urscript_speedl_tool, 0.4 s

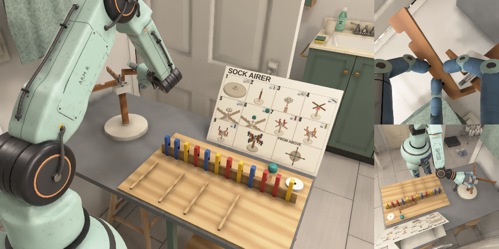R -182 466 1081, -48 27 84, -77 33 -54, 23, tips 0 -21 132, 17 9 132, -16 9 132. Base. Camera 1540, 0 55 83, 100 0 0

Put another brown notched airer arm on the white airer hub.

speedl(in_tool([0.010, -0.005, 0.023, 0.00, 0.00, 0.00]), a=5)
rq_move(240)
set_thumb([0.000, 0.000, 0.000])
set_index([0.000, 0.000, 0.000])
set_middle([0.000, 0.000, 0.000])
set_base([0.000, 0.000, 0.000])
